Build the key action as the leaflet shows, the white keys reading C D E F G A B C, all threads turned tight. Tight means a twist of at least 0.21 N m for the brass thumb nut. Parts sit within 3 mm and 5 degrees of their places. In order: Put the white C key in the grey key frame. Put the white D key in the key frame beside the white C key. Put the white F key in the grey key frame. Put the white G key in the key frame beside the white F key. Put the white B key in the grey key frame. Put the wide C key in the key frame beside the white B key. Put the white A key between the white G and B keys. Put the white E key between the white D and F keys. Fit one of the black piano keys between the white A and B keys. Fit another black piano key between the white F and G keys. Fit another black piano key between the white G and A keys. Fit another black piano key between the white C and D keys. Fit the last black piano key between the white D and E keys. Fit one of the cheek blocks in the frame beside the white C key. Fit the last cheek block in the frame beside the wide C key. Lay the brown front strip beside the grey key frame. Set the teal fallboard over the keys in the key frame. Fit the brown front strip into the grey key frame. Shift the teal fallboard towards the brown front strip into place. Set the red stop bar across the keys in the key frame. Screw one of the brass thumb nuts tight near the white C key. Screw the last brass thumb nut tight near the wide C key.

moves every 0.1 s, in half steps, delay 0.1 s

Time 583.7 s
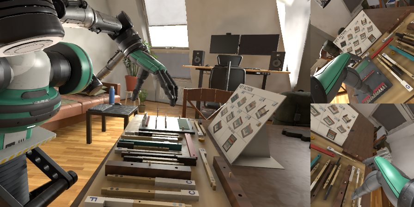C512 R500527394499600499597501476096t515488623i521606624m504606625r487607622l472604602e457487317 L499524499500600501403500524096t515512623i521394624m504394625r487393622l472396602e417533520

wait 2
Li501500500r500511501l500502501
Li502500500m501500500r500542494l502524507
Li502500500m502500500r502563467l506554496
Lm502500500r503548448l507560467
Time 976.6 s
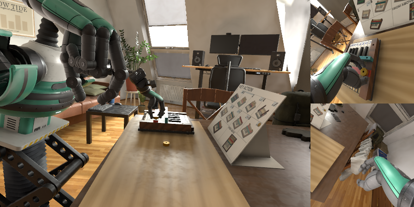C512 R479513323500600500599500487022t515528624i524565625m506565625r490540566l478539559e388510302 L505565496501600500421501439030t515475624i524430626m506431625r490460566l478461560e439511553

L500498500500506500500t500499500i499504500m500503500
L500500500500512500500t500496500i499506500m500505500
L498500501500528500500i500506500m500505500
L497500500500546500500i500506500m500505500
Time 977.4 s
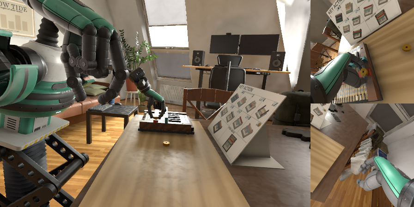C512 R479513323500600500599500487022t515528624i524565625m506565625r490540566l478539559e388510302 L505565497499600501400499492022t515472624i524435626m506436625r490460565l479461559e425509557

L497498500497600500500r500500497l501500497
L499498498497596497500i499508498r500500497
L500498500497592497500t501493498r500500497l500500498
L500498500497594500500r500500497l500500498
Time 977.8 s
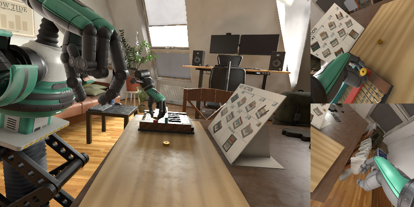C512 R479513323500600500599500487022t515528624i524565625m506565625r490540566l478539559e388511302 L505565497500600501418499557020t515471624i524435626m506436625r490460561l479461556e417507557

L498498501497598500500l500500498
L498498501497606500500r500499497l500499498
L498498501499612498500
L500498500500618500500
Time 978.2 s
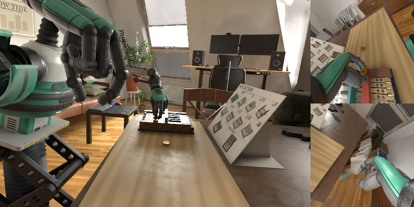C512 R479513323500600500599500487022t515528624i524565625m506565625r490540566l478539559e388511302 L505565497500600500473500596020t515471624i524435626m506436625r490460558l479460553e425509556

L500498500500620500500r499499499l500499498e601516467
L500498500500620500500t501494499i499506498m500504499
L500496503500620500500t501492498i499506498m500504498r500499499l500499499e598506451
L500498503502620499500t500495499i499505498m500503499r500498499
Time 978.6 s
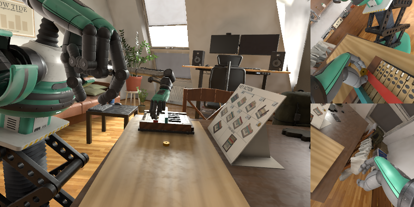C512 R479513323500600500599500487022t515528624i524565625m506565625r490540566l478539559e388510302 L505565496500600499552500585020t515471624i524435626m506436625r490459557l478459551e445512550

L501498502503620500500
L500498500503608500500
L501496502501590502500m500504498e543496465
L500496503500558500500t501493498i500507498
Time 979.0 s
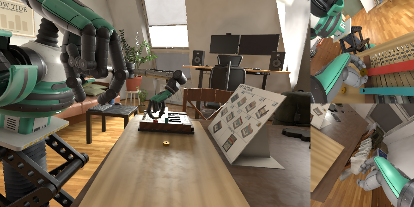C512 R479513323500600500599500487022t515528624i524565625m506565625r490540566l478539559e388511302 L505565496500600500597500524021t515471624i523435625m506436625r490457556l478458551e460513541

L500496503501528502500t501494499i500506499
Lt501493498m500505498
Lt502492498i499507498
hold
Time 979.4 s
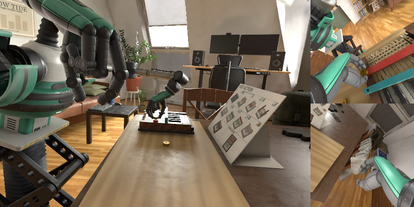C512 R479513323500600500599500487022t515528624i524565625m506565625r490540566l478539559e388511302 L505565496499600500600501504020t514471624i524436626m506436625r490457556l478458551e463513538

L500500500500500500500
hold
hold
hold
L500500500500500500500
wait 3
L500498503500492497500i499506498
L500496503500484497500t501497499i499502499m500502499
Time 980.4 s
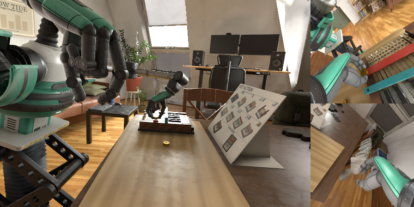C512 R479513323500600500599500487022t515528624i524565625m506565625r490540566l478539559e388511302 L505565496499600500600501503020t515471624i524436625m506436625r490457556l478458551e464513538

L500498503500470497500t500501500i500499500m500499500
L500498503499452498500
L500498503499426498500t501501500i500498500m500499500
L498498501499404498500t501502500i500498500m500499500
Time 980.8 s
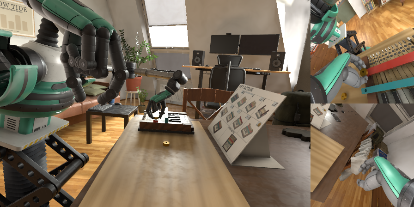C512 R479513323500600500599500487022t515528624i524565625m506565625r490540566l478539559e388511302 L506565496500600500597500522023t514472624i524434625m506434625r490457556l478458551e461513540

L498500501500390500500t500503500i500497500m500498500
L498500501500384500500t500502500m500499499
L498498501497380500500
L497498500496380498500i500499500m500499500r500501501l500501501
